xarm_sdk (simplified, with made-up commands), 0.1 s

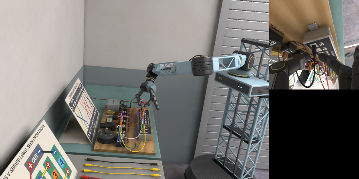R 749 -144 925, 46 45 -77, -65 76 6, 21, tips 0 -23 175, 30 109 169, 0 21 178, -30 113 167. Base. Camera 1511 1387 1612, -39 -86 -32, -92 38 8
arm.set_servo_cartesian([748.9, -144.1, 924.9, 175.6, 39.5, -142.4])
arm.set_gripper_position(116)
arm.move_thumb(0.0, -22.6, 174.9)
arm.move_index(30.3, 109.2, 169.5)
arm.move_middle(0.0, 21.4, 177.9)
arm.move_ring(-30.3, 112.7, 167.0)
base.move(0.0, 0.0, 0.0)

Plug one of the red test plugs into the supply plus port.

arm.set_servo_cartesian([733.9, -159.6, 956.1, 175.4, 39.0, -142.7])
arm.set_gripper_position(130)
arm.move_thumb(0.0, -24.5, 175.9)
arm.move_index(30.3, 121.6, 159.5)
arm.move_middle(0.0, 22.4, 177.9)
arm.move_ring(-30.3, 121.6, 159.6)
